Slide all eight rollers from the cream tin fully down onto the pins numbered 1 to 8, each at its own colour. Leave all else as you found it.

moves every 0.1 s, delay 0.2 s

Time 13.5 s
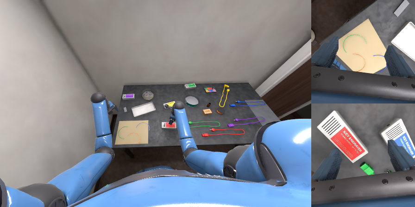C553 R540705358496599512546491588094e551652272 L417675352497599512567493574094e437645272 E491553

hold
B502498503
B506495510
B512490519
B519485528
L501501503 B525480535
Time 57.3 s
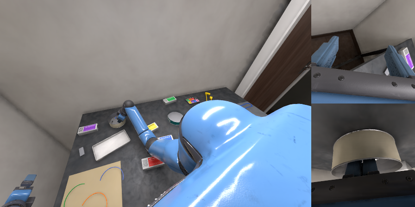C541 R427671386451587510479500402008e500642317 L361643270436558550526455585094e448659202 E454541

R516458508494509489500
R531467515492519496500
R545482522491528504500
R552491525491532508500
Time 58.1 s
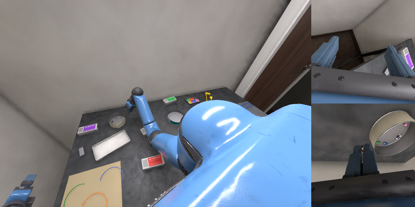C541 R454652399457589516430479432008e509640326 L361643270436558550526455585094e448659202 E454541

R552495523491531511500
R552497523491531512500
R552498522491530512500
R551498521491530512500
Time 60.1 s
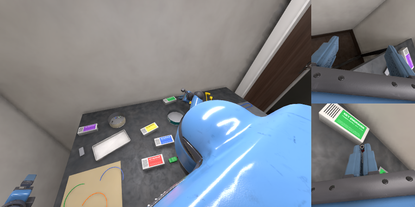C541 R564653443466560572553449568008e555636329 L361643270436558550526455585094e448659202 E454541

R542506518498526521500
R542505519499527521500
R541505519499526520500
R535509517500522517500
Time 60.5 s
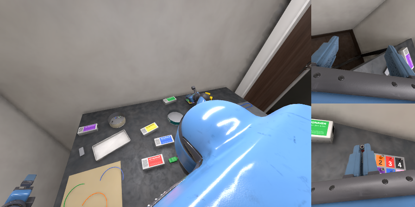C541 R584656451478554581588475540008e561631333 L361643270436558550526455585094e448659202 E454541

R526512516500517513500
R515512511500510508500
R506509506500504503500
R501506503
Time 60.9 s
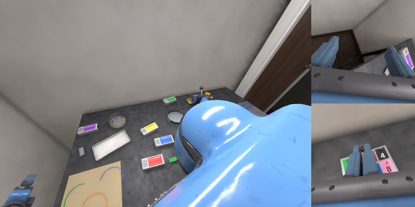C541 R598660458491550586599499511008e565623338 L361643270436558550526455585094e448659202 E454541

R499502501
R499501500500500500500
hold
hold
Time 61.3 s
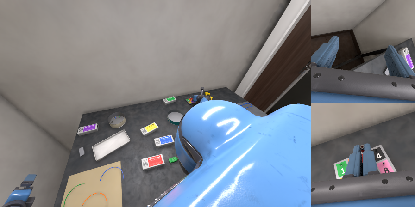C541 R599663459492550586600500509008e566622339 L361643270436558550526455585094e448659202 E454541

hold
R500501500
R500504499
R500505499
R500506499
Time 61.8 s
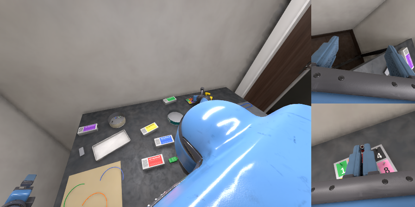C541 R599663459492550586600500509008e566621339 L361643270436558550526455585094e448659202 E454541

R500505500
R500504500
R500504500
hold
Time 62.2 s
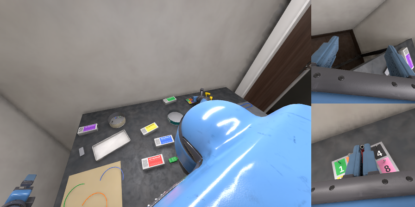C541 R598666459492550586600500509008e566621339 L361643270436558550526455585094e448659202 E454541

R500501500
hold
hold
R500501500500500499510
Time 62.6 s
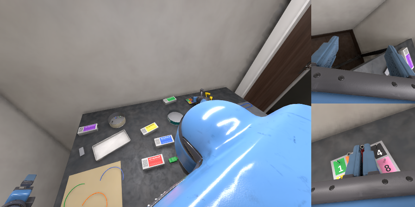C541 R599666459492550586600500509008e566620340 L361643270436558550526455585094e448659202 E454541

R500501500500500499506
hold
hold
R500498499
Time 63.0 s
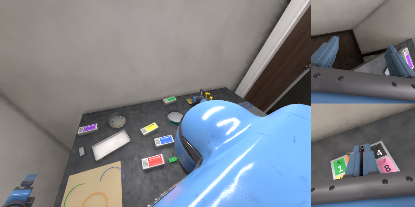C541 R599666459492550586600500509018e566620340 L361643270436558550526455585094e448659202 E454541

R500490499
R495481497500497497500
R483475491499490491500
R472477486498482485500
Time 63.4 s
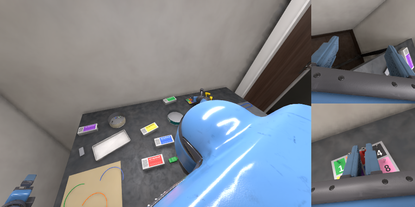C541 R598664458492550586599499510014e565623338 L361643270436558550526455585094e448659202 E454541

R464486484499477481500
R459494484499474479500
R457497485499473479500
R457497485500473479500
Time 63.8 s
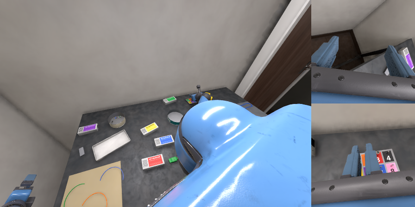C541 R585656452481555581590476537014e560631333 L361643270436558550526455585094e448659202 E454541

R456496485500473479500
R455496485500472479500
R454496485501471479500
R454497485502471480500
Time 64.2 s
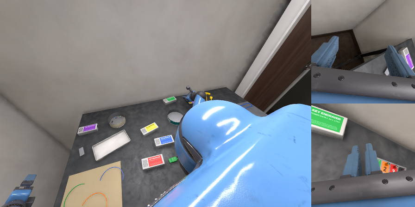C541 R566654446470564571556452567014e553634332 L361643270436558550526455585094e448659202 E454541

R454497486502471481500
R454497487503471481500
R454498486503470482500
R453498486503470483500
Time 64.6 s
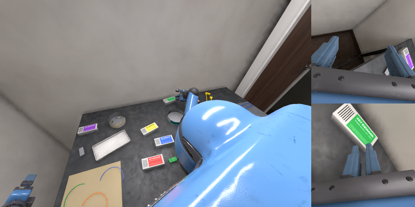C541 R546653439463573558506440580014e546636333 L361643270436558550526455585094e448659202 E454541

R453497486504470484500
R453498486504470485500
R452498485504470485500
R451498485504470485500
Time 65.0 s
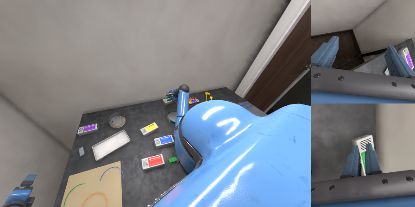C541 R526652433460580545455440567014e538636334 L361643270436558550526455585094e448659202 E454541

R451499485505470486500
R451500484505469487500
R451500483504469487500
R451500483504469487500
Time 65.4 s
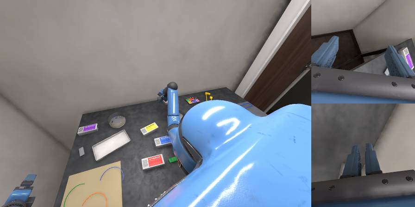C541 R504652426461586532419451533014e527635336 L361643270436558550526455585094e448659202 E454541

R450501483504468488500
R450501482504468489500
R451501482504468490500
R451501481504468490500
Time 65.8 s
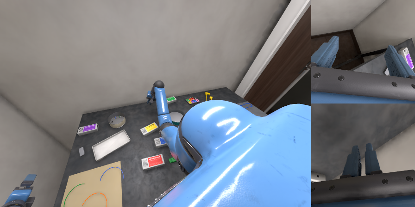C541 R482652419466592519406468486014e515632337 L361643270436558550526455585094e448659202 E454541

R450502480504468490500
R450502480504468490500
R450503480503468491500
R450504479502467492500
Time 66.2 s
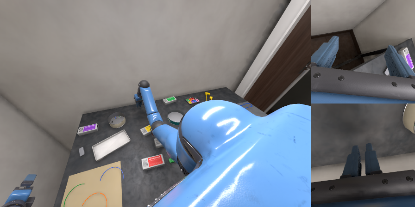C541 R459653410474596510421485440014e502628337 L361643270436558550526455585094e448659202 E454541

R450504478502467492500
R451504479503468492500
R453504479502468492500
R456503479501469492500
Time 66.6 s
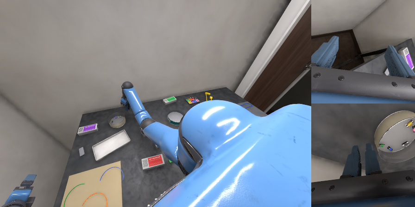C541 R437655401484599502459496409014e487620336 L361643270436558550526455585094e448659202 E454541

R462502482501473494500
R471502486501479496500
R482502491501486497500
R490501495501492498500
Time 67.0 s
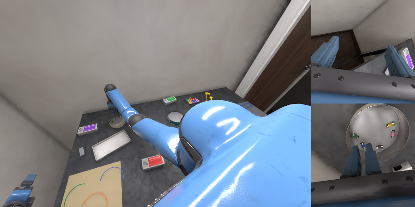C541 R419657393494600499502499400014e475608334 L361643270436558550526455585094e448659202 E454541

hold
R499499499500499501500
R500499500
hold
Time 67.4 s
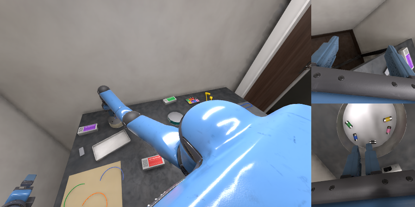C541 R415657391497600500513500401014e472606334 L361643270436558550526455585094e448659202 E454541

R501502501
R502508503502500500500
R504515506504500500500
R506520509506500501500
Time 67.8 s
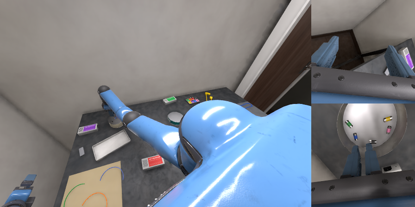C541 R415658391496600500513501401014e473606334 L361643270436558550526455585094e448659202 E454541

R507521510506499501500
R505519507505499501500
R503515505
R502512502501500500500
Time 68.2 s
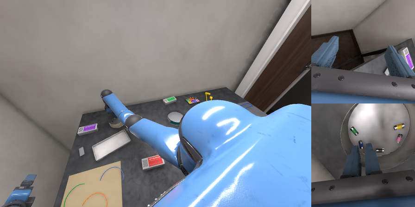C541 R417667395495600508514508401014e475612332 L361643270436558550526455585094e448659202 E454541

R501508501
R500506500
R500503499
R500501496
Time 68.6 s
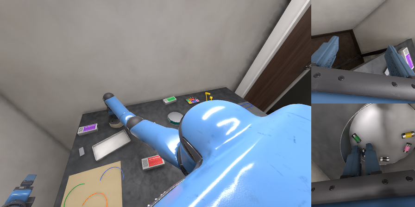C541 R418672396495599509514510401014e476613332 L361643270436558550526455585094e448659202 E454541

R501500493
R501499492
R501500494
hold
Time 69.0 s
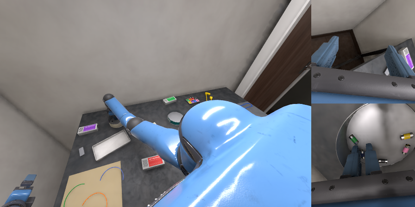C541 R418672394495599510514510402014e477616330 L361643270436558550526455585094e448659202 E454541

R500500500499500502500
R498498501498500508500
R497498501496499514500
R497498500493499521500
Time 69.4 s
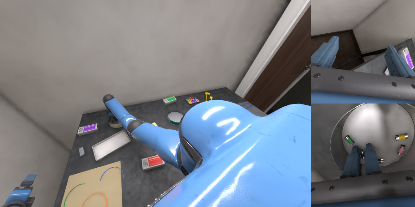C541 R418672393492599509514510401014e479618330 L361643270436558550526455585094e448659202 E454541

R496497499491498526500
R496498499491498526500
R497498500493499522500
R498499500495500514500
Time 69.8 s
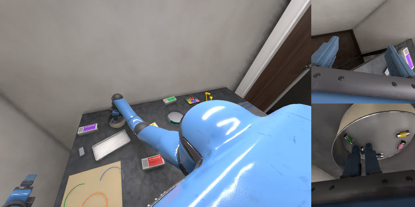C541 R416671393460592498514504401014e489626331 L361643270436558550526455585094e448659202 E454541

R499500500498500506500
R500502500499500502500
hold
R500501500
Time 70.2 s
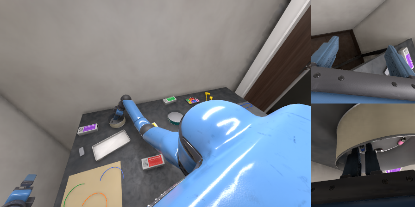C541 R416671393445583493514500401014e492628331 L361643270436558550526455585094e448659202 E454541

hold
hold
R500501500500500500486
hold
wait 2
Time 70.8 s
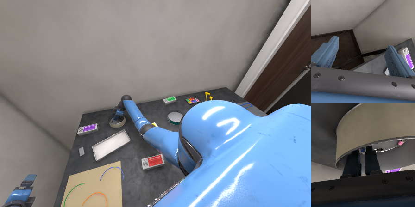C541 R416671393444583492514500401012e492628331 L361643270436558550526455585094e448659202 E454541

hold
hold
R501493499501500497500
R504482499501500493500
R513468500500503487500
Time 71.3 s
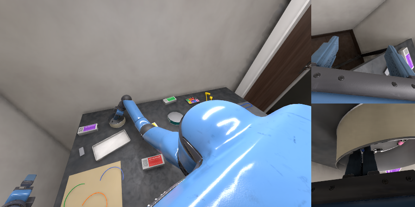C541 R416671393445583492514500401008e492628331 L361643270436558550526455585094e448659202 E454541

R523460502499509482500
R535469509496519488500
R544485516493528497500
R550495519492533503500
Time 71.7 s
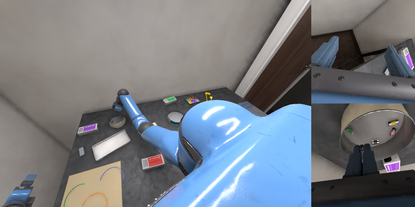C541 R423657394461592497503498400008e491626333 L361643270436558550526455585094e448659202 E454541

R550496520492534505500
R549497519491533505500
R549496519491532506500
R550497518491532507500
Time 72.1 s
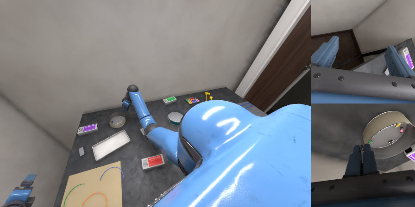C541 R444654402458590506455485412008e503633332 L361643270436558550526455585094e448659202 E454541

R551497518491533507500
R551498518491533507500
R550499517491532508500
R550499516491531509500
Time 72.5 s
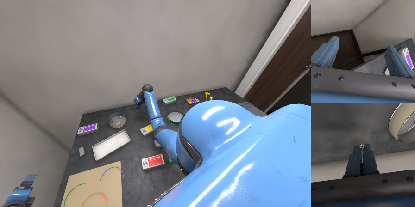C541 R467653410454587516422468447008e515637331 L361643270436558550526455585094e448659202 E454541

R550499516491531510500
R551499516491532510500
R551499515491531510500
R550500514492531511500
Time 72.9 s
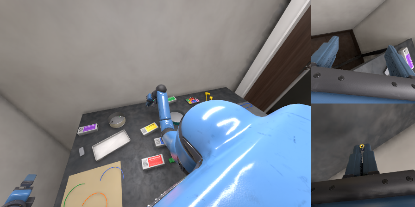C541 R490652417451583527413451495008e526640330 L361643270436558550526455585094e448659202 E454541

R550500514492531512500
R550500514492531513500
R550501513492531514500
R549502512492530514500
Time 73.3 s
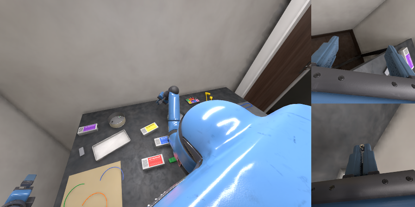C541 R512652424453579539432439540008e535641329 L361643270436558550526455585094e448659202 E454541

R549502513493530514500
R548501513493530515500
R548502512494530516500
R547501512494530517500
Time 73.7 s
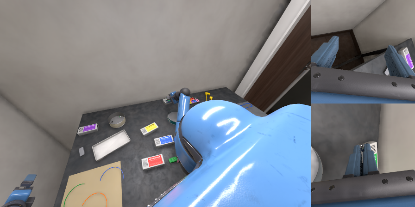C541 R534653429457574551473435571008e544641327 L361643270436558550526455585094e448659202 E454541

R546502512495529517500
R546502512495529517500
R546502512496529518500
R545503512497528519500
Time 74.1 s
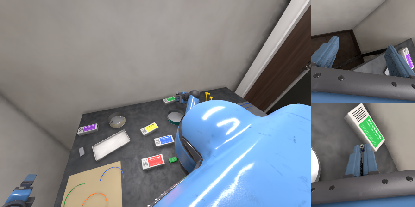C541 R555654435464569563524442578008e551639327 L361643270436558550526455585094e448659202 E454541

R545503512497528520500
R545503513498528520500
R544503513498528520500
R543502513499528520500
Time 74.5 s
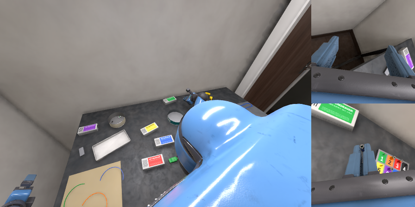C541 R575656440473563573570461559008e557637328 L361643270436558550526455585094e448659202 E454541

R542503514500527520500
R537505514500523518500
R530508512500519514500
R519511510501513509500
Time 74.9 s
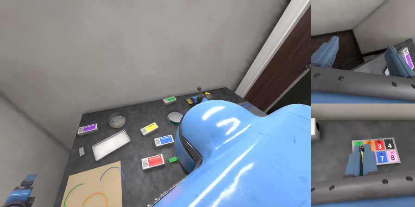C541 R594657446486558581596488525008e563631331 L361643270436558550526455585094e448659202 E454541

R509511507501507504500
R502507503500502501500
R500503501
R500502500500500500500
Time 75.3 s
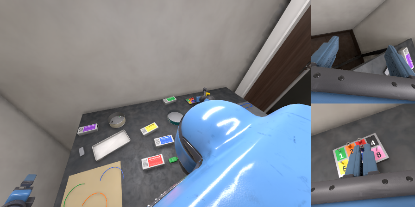C541 R602662450493556583600500509008e565628333 L361643270436558550526455585094e448659202 E454541

hold
hold
hold
R499501500
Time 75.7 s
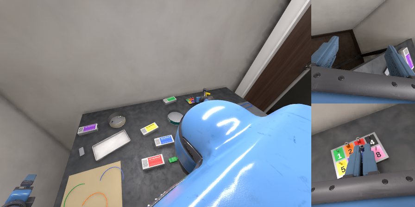C541 R602663450493556583600500509008e565628333 L361643270436558550526455585094e448659202 E454541

R499503500
R500504500
R500504500
R500504500
R500505500
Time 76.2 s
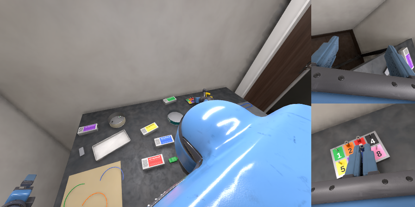C541 R602664450493556583600500509008e565628333 L361643270436558550526455585094e448659202 E454541

R500504500
R500505499
R500504499
hold
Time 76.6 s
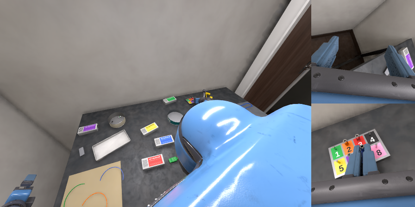C541 R602666450493556583600500509008e565628333 L361643270436558550526455585094e448659202 E454541

R500500500
hold
hold
R500499500500500500510
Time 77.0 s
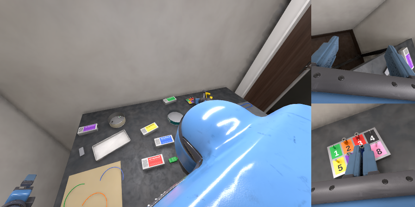C541 R602667450493556583600500509008e565628333 L361643270436558550526455585094e448659202 E454541

R500499500500500500506
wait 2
R500498500
R499491499
R495483496499498499500
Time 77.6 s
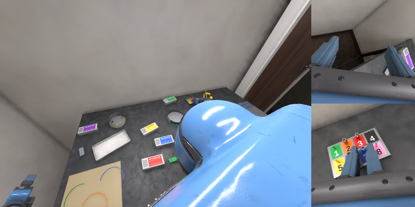C541 R602667450493556583600500509014e565628333 L361643270436558550526455585094e448659202 E454541

R482477491497493497500
R467475486496488495500
R453483482494484492500
R444492481493481490500
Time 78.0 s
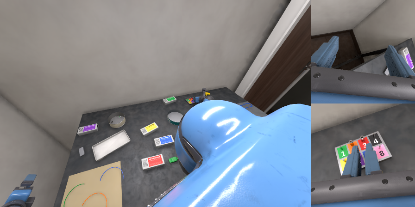C541 R596659447489558580599497516014e562632331 L361643270436558550526455585094e448659202 E454541

R442497481492480491500
R442497481492480491500
R442497481493480490500
R442498481493480490500
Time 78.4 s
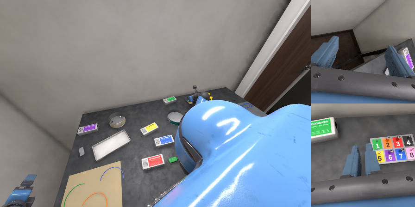C541 R572655439477569569589487543014e553637328 L361643270436558550526455585094e448659202 E454541

R441499481493480490500
R441498482494480490500
R441499482494480490500
R441499482494480490500
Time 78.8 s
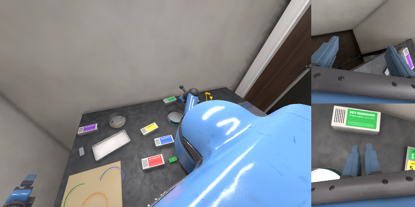C541 R547654431471579554570479568014e544640329 L361643270436558550526455585094e448659202 E454541

R441499482494480491500
R441499482494480491500
R441499482495481490500
R441500482496481490500
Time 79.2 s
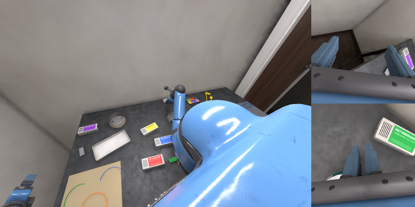C541 R521654423470588537543478587014e532639331 L361643270436558550526455585094e448659202 E454541

R442500483496481490500
R442500483496481490500
R442501483496482490500
R442501483496482490500
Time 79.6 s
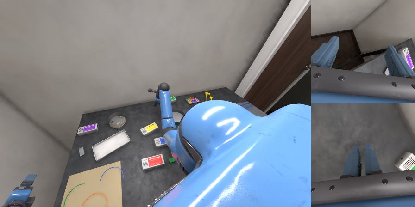C541 R495654415476594523512479597014e519637333 L361643270436558550526455585094e448659202 E454541

R442501482496482490500
R441502482497483490500
R442502483498483490500
R442502483498483491500
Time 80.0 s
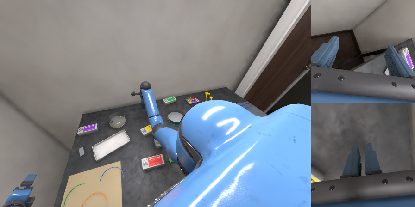C541 R469655407486598512482485597014e503631334 L361643270436558550526455585094e448659202 E454541

R443503483498484491500
R445503484498485491500
R451502486498486492500
R461501488499488494500
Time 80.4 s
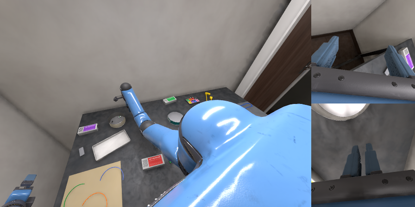C541 R443656400499600507456494590014e486620334 L361643270436558550526455585094e448659202 E454541

R474501492499492496500
R485500496500496498500
R494500499
R499500499
